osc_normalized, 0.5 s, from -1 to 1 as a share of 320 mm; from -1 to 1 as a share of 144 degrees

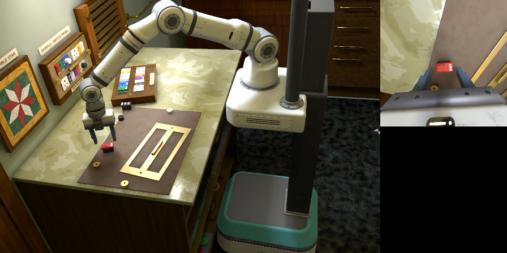R 607 387 70, 0 0 -100, -92 -40 0, 62. Base. Camera -88 1347 940, 27 -75 -60, -96 -26 -9

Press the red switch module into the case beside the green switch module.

[-0.005, -0.006, -0.029, 0.000, 0.000, 0.004, -0.12, 0.000, 0.000, 0.000]
